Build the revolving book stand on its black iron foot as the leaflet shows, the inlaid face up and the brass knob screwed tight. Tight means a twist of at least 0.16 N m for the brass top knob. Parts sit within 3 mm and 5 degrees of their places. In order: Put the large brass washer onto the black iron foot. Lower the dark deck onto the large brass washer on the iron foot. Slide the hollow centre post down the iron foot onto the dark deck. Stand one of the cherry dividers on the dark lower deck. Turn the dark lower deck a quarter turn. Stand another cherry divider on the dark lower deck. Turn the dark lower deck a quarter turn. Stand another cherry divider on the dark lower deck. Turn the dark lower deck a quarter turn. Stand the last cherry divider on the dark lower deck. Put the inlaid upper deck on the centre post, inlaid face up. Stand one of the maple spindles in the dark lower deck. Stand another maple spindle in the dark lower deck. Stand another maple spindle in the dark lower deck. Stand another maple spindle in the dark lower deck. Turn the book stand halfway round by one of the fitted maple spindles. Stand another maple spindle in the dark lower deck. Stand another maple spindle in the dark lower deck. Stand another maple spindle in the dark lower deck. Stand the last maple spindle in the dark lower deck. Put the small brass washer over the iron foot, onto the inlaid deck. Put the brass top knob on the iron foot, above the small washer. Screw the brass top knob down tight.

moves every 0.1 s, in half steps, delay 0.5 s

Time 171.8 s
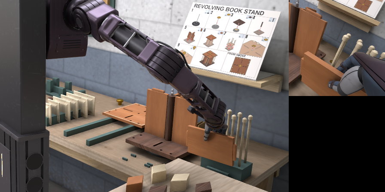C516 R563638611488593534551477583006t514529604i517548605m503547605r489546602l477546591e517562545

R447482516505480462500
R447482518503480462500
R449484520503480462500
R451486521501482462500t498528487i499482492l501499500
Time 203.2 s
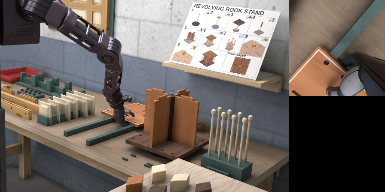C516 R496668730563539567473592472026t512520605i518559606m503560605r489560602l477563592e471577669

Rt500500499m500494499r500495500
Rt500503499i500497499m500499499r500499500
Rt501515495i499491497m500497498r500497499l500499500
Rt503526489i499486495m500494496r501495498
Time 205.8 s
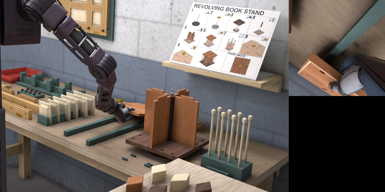C516 R497656730568486572506599514007t511529604i518548604m504551605r489551602l477555592e466590653

R498496500504500498500
Rm500490496r500495498l500498499
hold
R488488495504498500500e504494496
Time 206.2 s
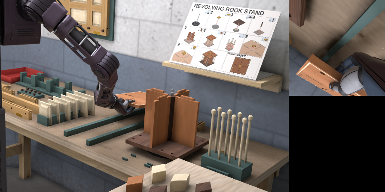C516 R497646730567479571510597520007t511530604i518548604m504551605r490552602l477553592e469587649

R473476488506494500500e511488481
R454458475508494499500
R437444464508494499500
R430432451510496497500
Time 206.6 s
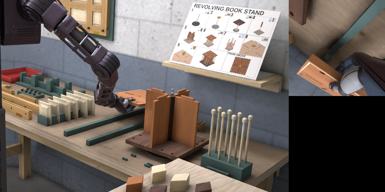C516 R497646730567478571511597520007t512530604i517548604m503551605r489551601l477551591e469587649

R432428441514502493500
R447428428515508491500
R466430416517514489500
R490434409515516487500e482494411
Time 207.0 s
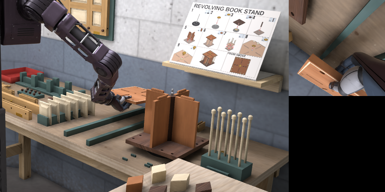C516 R489640726565477573509597523007t512530604i517548604m503551605r489551601l477551591e472584643

R507438405515516485500e473494396
R525442402513514485500e468484390
R537446403511510485500e477464397
R546450407507506487500e488442413
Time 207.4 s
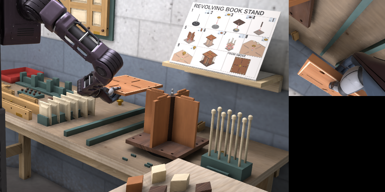C516 R479627712566470569514595528007t512530604i517548604m503551605r489551601l477551591e472582630

R552452408505504488500e497426424
R556454410e499414432
R560458410502500494500t507530484r500497499
R564460411500496496500
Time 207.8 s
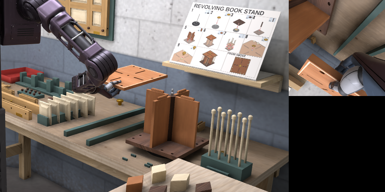C516 R483615693569460560524591533007t512530604i517548604m503551605r489551601l477551591e467578609

R570462413498494498500
R574464415498492500500
R578468418496490502500
R581476420494486506500
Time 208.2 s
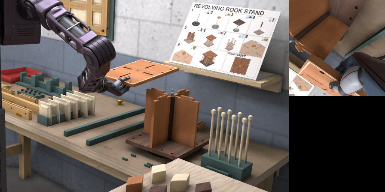C516 R494607675568457559529590533007t512530604i517548604m503551605r489551601l477551591e467562595

R587484424493484511500
R589496428493482515500
R590510436493480519500
R573524449493482519500
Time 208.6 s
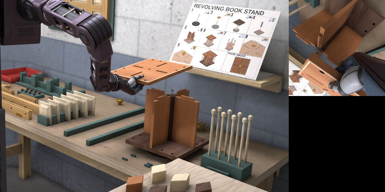C516 R508601658565459564527591531007t512530604i517549604m503551605r489551601l477551591e463544586

R548532469495488514500
R523528486499494508500
hold
R498502502
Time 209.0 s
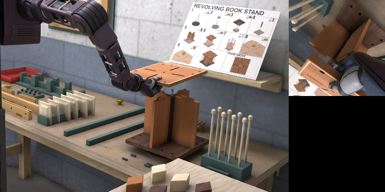C516 R526600644559469575515595528007t512530604i517549604m503551605r489551601l477551591e461538584

hold
hold
hold
hold
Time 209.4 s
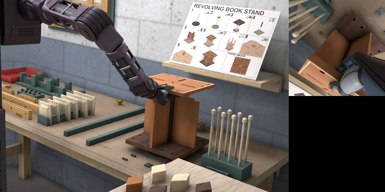C516 R533606639556476579506597525007t512530604i517549604m503551605r489552601l477551591e463542586

R496494504
R498494506
hold
R498496504
hold
